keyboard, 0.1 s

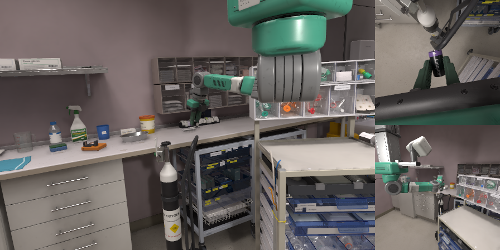R 24 200 1185, -21 94 26, 77 0 63, 24. Base. Camera 1280, -1 18 98, 100 6 0

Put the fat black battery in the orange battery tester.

> x24 B 7 27 1.8
